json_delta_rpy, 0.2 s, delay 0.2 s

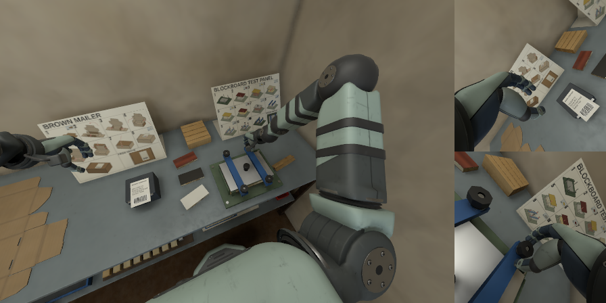R 525 -317 104, -1 0 -100, 100 2 -1, 41, tips 13 12 105, 20 67 105, 6 66 105, -8 34 55. L 484 243 349, 1 0 -100, -99 17 -1, 36, tips 12 -15 104, 20 -63 105, 6 -63 105, -8 -34 55. Base. Head -23 53. Camera 123 -29 694, 56 -24 -80, -39 -92 0

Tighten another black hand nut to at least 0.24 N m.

{"right": {"grip": 0.35, "thumb": {"thumb_x": 0.1, "thumb_y": 1.7, "thumb_z": 0.0}, "index": {"index_x": 0.0, "index_y": -3.0, "index_z": 0.0}, "middle": {"middle_x": 0.0, "middle_y": -3.0, "middle_z": 0.0}}, "left": {"position": {"x": -0.1, "y": -0.5, "z": 0.1}}}
